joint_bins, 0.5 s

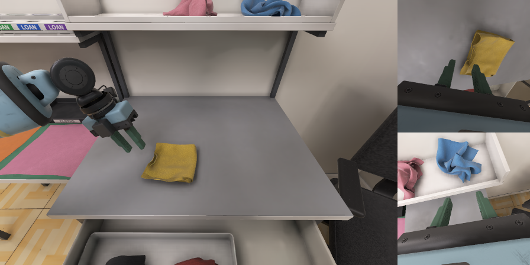R joints 156 25 -70 60 71 -94 32, 690 -230 575, 71 0 -71, 0 -100 0, 50. L joints 124 45 -81 96 104 -83 47, 555 180 192, -4 -35 -94, -5 -94 35, 35. Torso joints 257. Base. Head 0 42. Camera 242 0 523, 74 0 -67, 0 -100 0

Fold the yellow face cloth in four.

128 128 128 128 128 128 128 116 132 115 122 128 118 122 139 93 128 128 128 128 128 128
